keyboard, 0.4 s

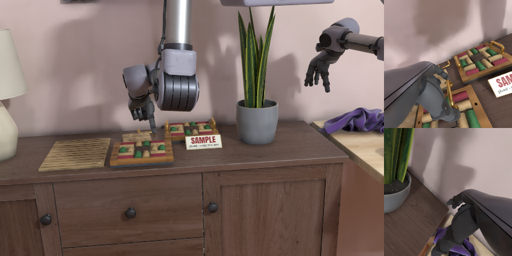R 433 314 1485, -1 100 0, -28 0 96, 96, tips 15 -12 123, 26 105 124, 5 106 125, -16 106 122, -40 102 103. L -148 413 1382, 20 98 6, 23 1 -97, 46, tips 14 -5 124, 24 -87 126, 5 -45 63, -12 -42 56, -28 -39 51. Base. Camera 499, -1 29 96, 100 3 0

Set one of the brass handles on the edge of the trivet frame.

L> d42 f19 s40 e2 x15
